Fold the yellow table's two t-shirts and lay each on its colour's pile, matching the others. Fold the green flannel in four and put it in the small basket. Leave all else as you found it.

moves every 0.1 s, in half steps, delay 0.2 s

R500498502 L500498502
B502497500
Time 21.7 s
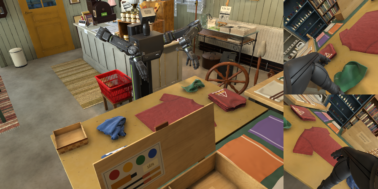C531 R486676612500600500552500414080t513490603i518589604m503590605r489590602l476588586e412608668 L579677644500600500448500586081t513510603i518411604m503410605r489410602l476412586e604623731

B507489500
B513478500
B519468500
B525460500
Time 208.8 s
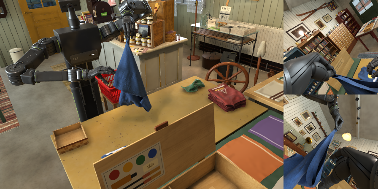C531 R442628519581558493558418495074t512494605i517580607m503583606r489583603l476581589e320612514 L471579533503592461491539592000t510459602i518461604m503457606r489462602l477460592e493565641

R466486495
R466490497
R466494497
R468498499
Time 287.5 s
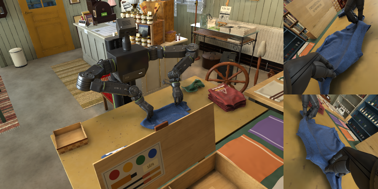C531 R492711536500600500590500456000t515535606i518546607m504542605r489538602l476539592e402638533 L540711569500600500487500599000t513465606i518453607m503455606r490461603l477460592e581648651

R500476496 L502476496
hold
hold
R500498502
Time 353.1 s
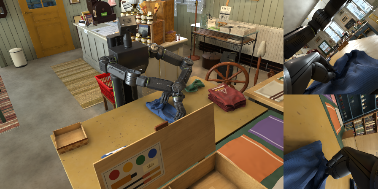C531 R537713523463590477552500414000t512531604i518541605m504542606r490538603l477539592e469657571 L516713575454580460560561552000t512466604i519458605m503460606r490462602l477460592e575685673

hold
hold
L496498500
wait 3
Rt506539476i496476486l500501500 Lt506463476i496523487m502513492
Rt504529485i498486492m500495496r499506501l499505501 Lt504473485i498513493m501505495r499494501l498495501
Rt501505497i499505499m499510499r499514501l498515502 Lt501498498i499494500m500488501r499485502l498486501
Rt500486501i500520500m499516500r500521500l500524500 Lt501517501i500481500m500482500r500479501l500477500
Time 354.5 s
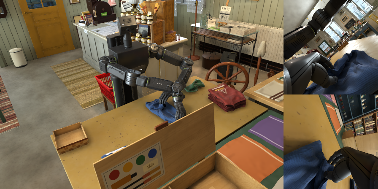C531 R537713523463590477552500414029t513519605i518560605m503561605r489562603l476563592e468657571 L516713575454580460560561552028t513481604i517440606m503440605r489442603l476438592e575685673

Lr500497500
Lm500501500
Li500501500
hold
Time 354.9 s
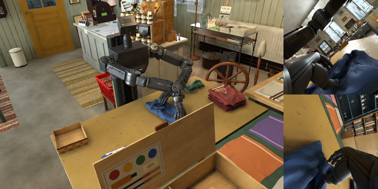C531 R537713523463590477552500414036t512515605i518564605m503564605r490564602l477565592e468657571 L516713575454580460560561552036t513485604i517436605m503436605r490437602l476435592e575685673

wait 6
R494482500504498494500t500495500i500505500m500505500r500505500l500506500e486502488 L502480504504498496500t500506500i500494500m500494500r500494500l501496500
R492464500508496488500t500493500i500507500m500507500r500507500l501505500e471490473 L508462506508496490500t500507500i500493500m500493500r500493500l500493500
R490450500511494484500e459480465 L512450508512494486500
R488450500511494484500t500497500l500503500 L514452510512492486500
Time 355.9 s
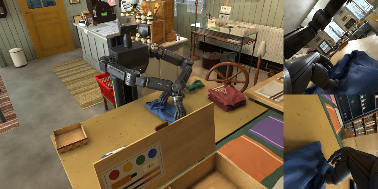C531 R537712523464591478552500415041t512513605i518566605m503566605r490567602l477569592e468657570 L516711576455581461561559553041t513487604i517434605m503434605r490433602l477432592e575684673

R488456500511492484500 L516456511514490486500r500499500
R488462498508490486500 L518462511514486488500e518436503
R484468497508486488500 L520466509512482490500e514440504
R478470495506484490500 L524468509512478492500
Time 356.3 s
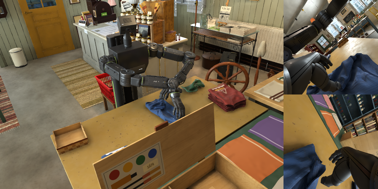C531 R536704522474595483556500417049t512508605i518570605m503570605r490571602l477573592e460653564 L520704577465587466562549561049t513491604i517430605m503430605r490430602l476428592e579672673

R470470495506482490500 L530470505512474494500
R464470493506482488500 L534470499514472494500
R456472491506482488500 L540472493514472494500
R450474486506480488500 L544472487514472494500
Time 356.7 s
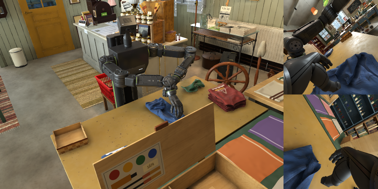C531 R533698522482597484564499423049t512508605i518570605m503570605r490571602l477573592e451650558 L525699578473591468555541573049t513491604i517430605m503430605r490430602l476428592e582662675

R443476484506480490500 L549474484516470493500
R437476482506480490500 L553476480516470493500
R431478482508480490500 L555478474514472492500
R427482480508480490500 L557480470514472492500
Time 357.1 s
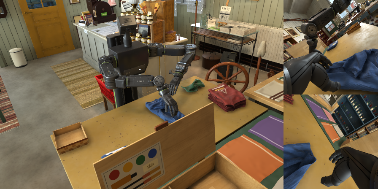C531 R524694519491599486573497432049t512508605i518570605m503570605r490571602l477573592e437649553 L534694576482595473542532585049t513491604i517430605m503430605r490430602l476428592e582656675

R423484477506482490500 L557482468512472492500
R423486477506482490500 L557486466512474492500e497480468
R423490477506484490500 L557488466512476494500e497482468
R425492477506484490500 L555490466512478494500e493484466
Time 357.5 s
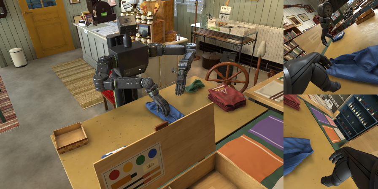C531 R512691516499599489580495441049t512508605i518570605m503570605r490571602l477573592e421650550 L545691571490597479528523593049t513491604i517430605m503430605r490430602l476428592e582653672

R427494478504486492500 L553492466510478494500e493488466
R429494480504486494500 L551494466508480494500e493490466
R431496482504488494500 L551496468508480494500e491492462
R435496482504488494500 L547496470508482494500e491488466
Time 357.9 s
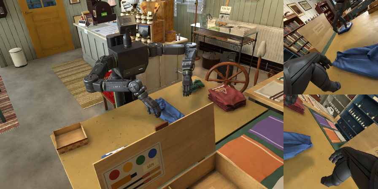C531 R498690512505600492585492449049t512508605i518570605m503570605r490571602l477573592e406652550 L555690564495599486515515598049t513491604i517430605m503430605r490430602l476428592e581650666

R454498488 L531498479e493496472
L514498490e496496488
Le498500494
R500500502500500500500
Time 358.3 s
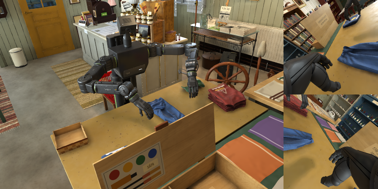C531 R488689509509599495588490454049t512508605i518570605m503570605r490571602l477573592e396653552 L563689559499599490506510599049t513491604i517430605m503430605r490430602l476428592e580649661

hold
B501500500
B508502500
B520504500
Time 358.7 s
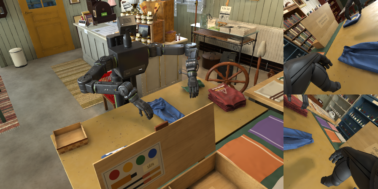C531 R488689509509599495588490454049t512508605i518570605m503570605r490571602l477573592e396653552 L563689559499599490506510599049t513491604i517430605m503430605r490430602l476428592e580648660

B530506500
B533507501
B527506501
B513503500
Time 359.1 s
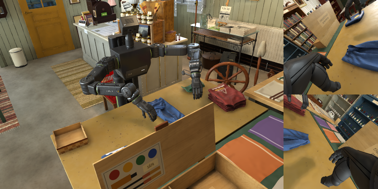C531 R495689501509599495588490454049t512508605i518570605m503570605r490571602l477573592e402653546 L569689552500599490506510599049t513491604i517430605m503430605r490430602l476428592e585649654

hold
hold
R496496504
hold
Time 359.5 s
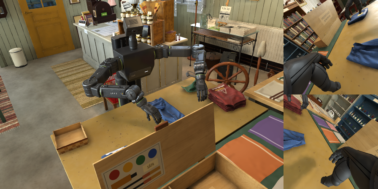C531 R499689498509599495588490454049t512508605i518570605m503570605r490571602l477573592e406653541 L573689549500599489506511599049t513491604i517430605m503430605r490430602l476428592e591648650

hold
hold
hold
hold
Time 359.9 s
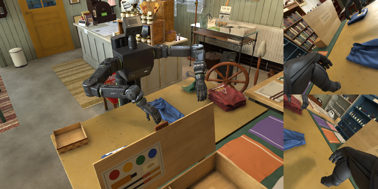C531 R499690497509600495588490454049t512508605i518570605m503570605r490571602l477573592e406653541 L573690548499599490506510599049t513491604i517430605m503430605r490430602l476428592e590649650

hold
hold
hold
R508502508500494500500 L494502500500506500500
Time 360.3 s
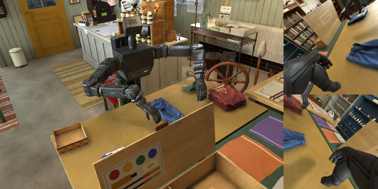C531 R499689498509599495588490454049t512508605i518570605m503570605r490571602l477573592e406653541 L573689548500599490506510599049t513491604i517430605m503430605r490430602l476428592e590648650

R513508516500486502500 L488508498502512500500
R521512521500482502500 L484512493502518498500
R523514521500480502500 L484514493502520498500
R527516523500478502500 L482516493502522498500
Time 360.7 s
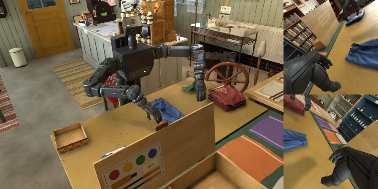C531 R500690499509600495590490457049t512508605i518570605m503570605r490571602l477573592e407654541 L572690548499599490509510599049t513491604i517430605m503430605r490430602l476428592e590649649

R527516527500474504500 L480516493502522500500
R531516529500472504500 L480516491502524498500
R533518529500472504500 L478518491504526498500
R535520531502470504500 L476520489504528498500
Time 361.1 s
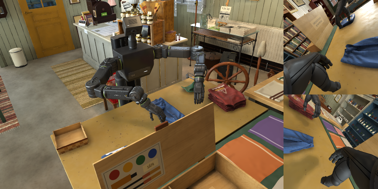C531 R505693503507600497596493472049t512508605i518570605m503570605r490571602l477573592e411655540 L569693546499600492524508597049t513491604i517430605m503430605r490430602l476428592e589651646

R535522531502470504500 L476520489504528498500
R537520533500468502500 L474522489504530498500
R537520533500468502500 L474522489504530498500
R535520531500468504500 L474520489504530500500
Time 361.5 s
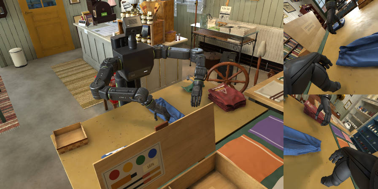C531 R512697508505600498599495490049t512508605i518570605m503570605r490571602l477573592e417658539 L565697544499600495540505591049t513491604i517430605m503430605r490430602l476428592e587653641

R533520531500470504500 L476520491502528500500
R531520529500472504500 L478518491502526498500
R531518527500474504500e544506503 L480518491502524498500
R529516527500476502500e542506503 L480516491502522498500
